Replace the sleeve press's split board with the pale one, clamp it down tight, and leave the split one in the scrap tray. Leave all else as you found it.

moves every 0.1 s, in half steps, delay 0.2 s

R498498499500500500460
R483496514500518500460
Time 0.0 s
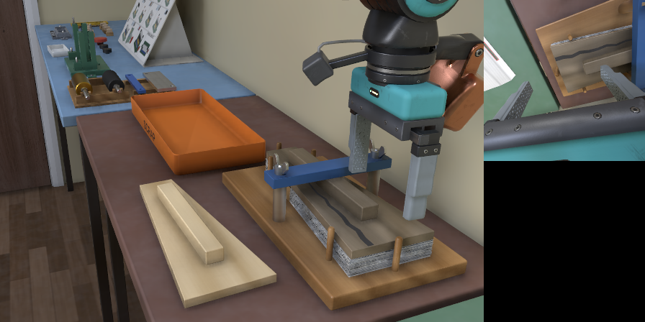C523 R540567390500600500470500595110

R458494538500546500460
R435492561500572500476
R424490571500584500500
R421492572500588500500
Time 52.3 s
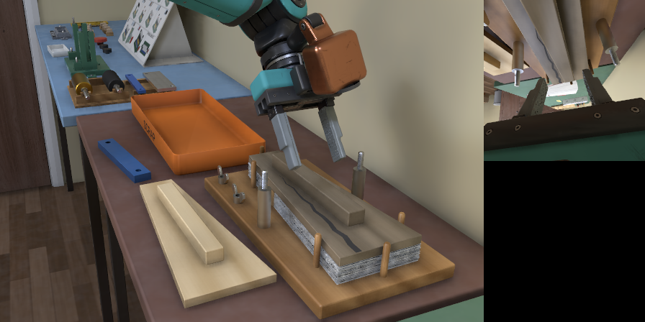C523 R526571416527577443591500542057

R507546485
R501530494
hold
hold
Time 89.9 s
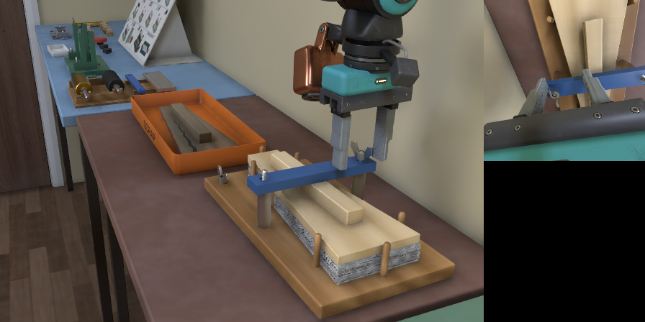C523 R540571419500600500411500454056

R474498484500494500500
R464498482500492500500
R462496487500490500500
R464496501500490500500
R467498514499490502500
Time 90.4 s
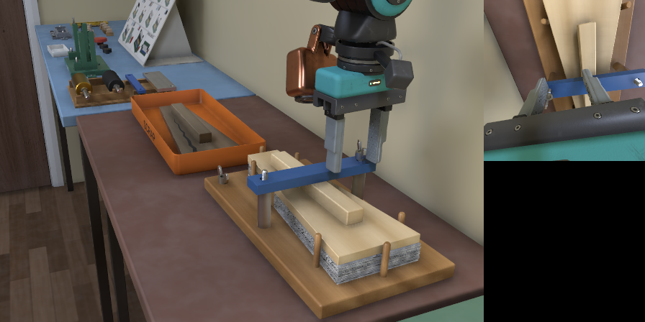C523 R536571417500600500413500451056

R472498529499492502500
R473498536500492500500
R480498539500490500500
R491498535500490500500
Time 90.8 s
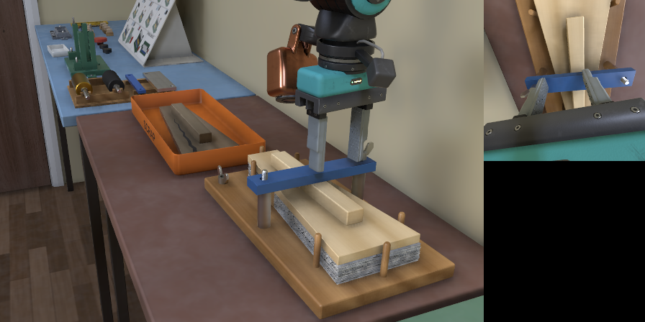C523 R530571419500600500416499446056

R506498531500490500500
R518498528502492501500
R528498521502492501500
R535498514502490501500
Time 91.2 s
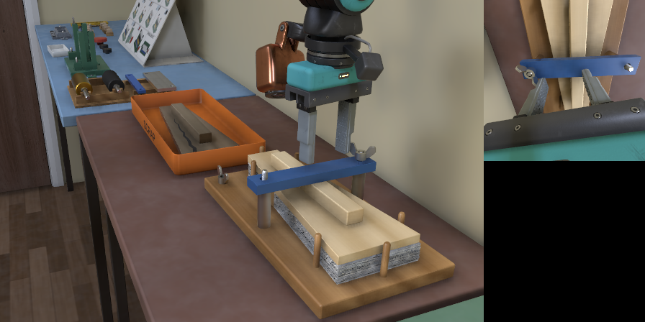C523 R529571426500600499419500441056

R537498501500490500500
R535498490500490500500
R534496474500492500500
R534496465501492498500
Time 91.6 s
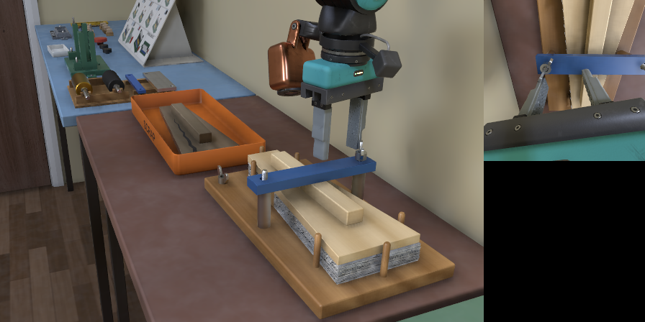C523 R535571428499600500422499437056

R530498459501492498500
R522498457501490498500
R507498459500490500500
R494498460500492500500
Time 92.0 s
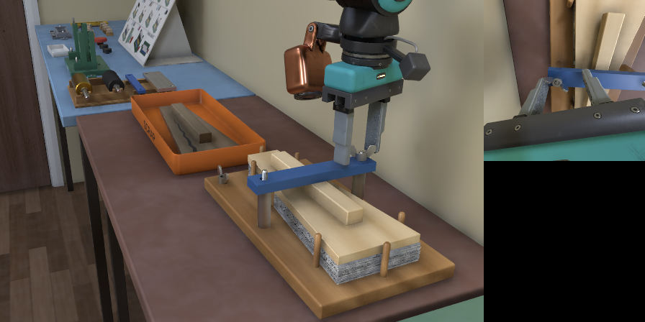C523 R541571423500600500426500433056

R481498465500492500500
R472496470498492499500
R468496479498490499500
R467498490500492500500
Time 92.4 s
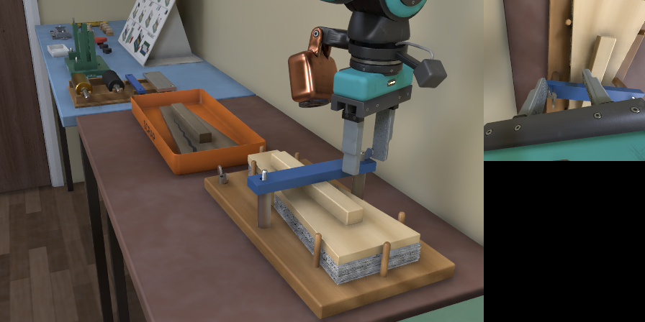C523 R540571417500600500430500429056

R464498506500492500500
R463498518500492500500
R463498527500490500500
R468498532500490500500
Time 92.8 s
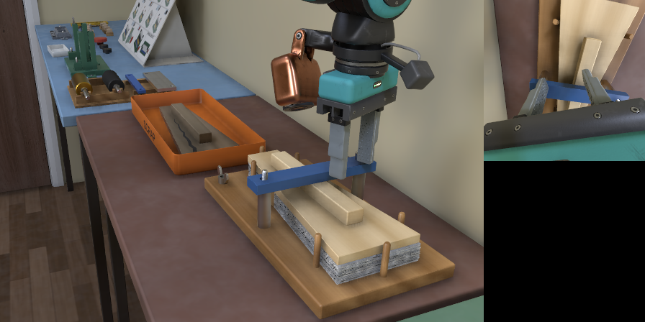C523 R535571415500600500433500426056

R481496533500490500500
R494498532500490500500
R510498531500492500500
R520498529502492501500
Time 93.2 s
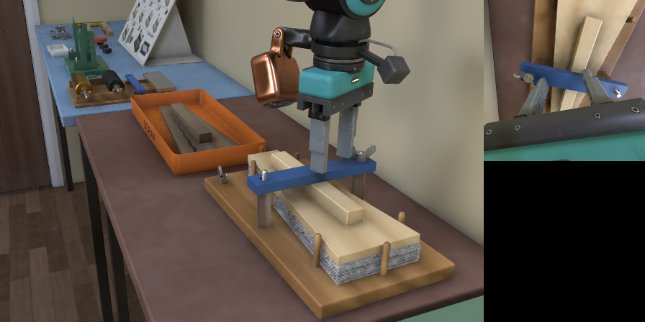C523 R530571421500600499438500422056

R527498523502490501500
R532498517502490501500
R537498501500490500500
R539498491500492500500
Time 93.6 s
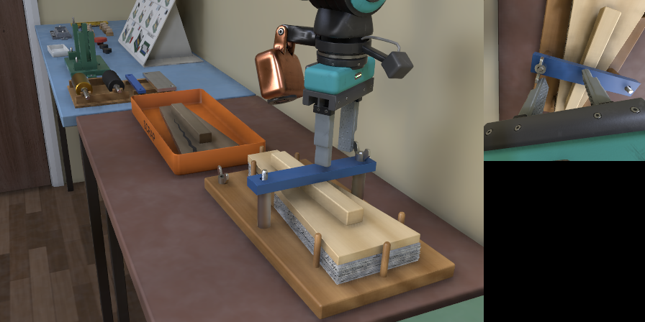C523 R533571426500600500442500418056

R533498495
R524498506
R515502511
R509504504500492500500
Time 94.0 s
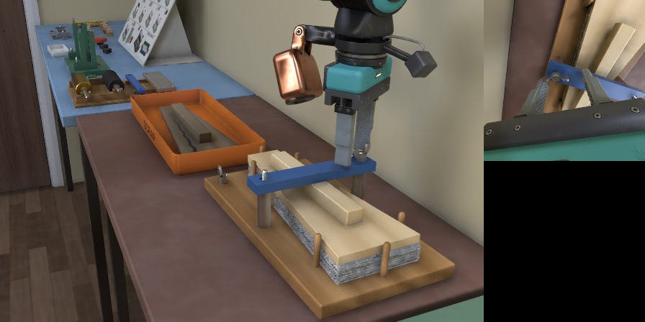C523 R540571426500600500446500416056

R503502497500454500500
R500500496500412500500
R499498497500380500500
R498498499500376500500
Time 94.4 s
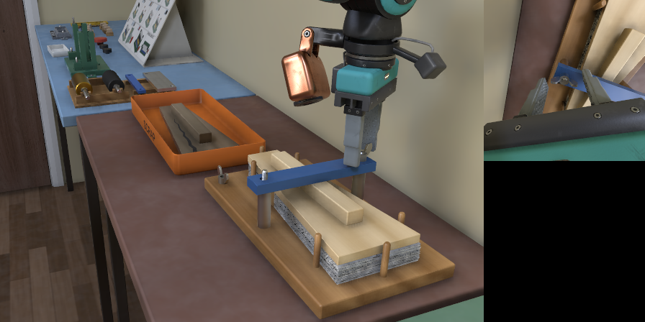C523 R541572427499600500458500409056

R499498497500412500500
R499496497500454500500
R499496497
hold
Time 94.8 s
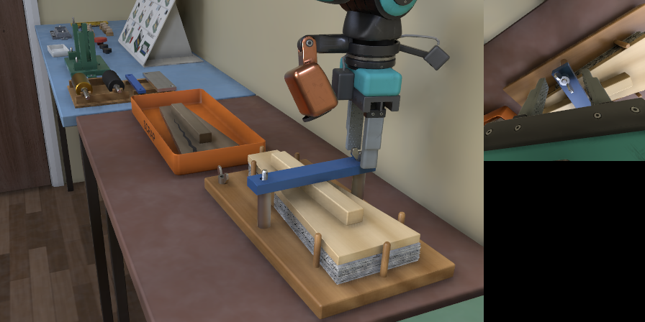C523 R541572427500600500522500402056

hold
R498498499500500500460
R498498499500500500460
R499498497501500498460
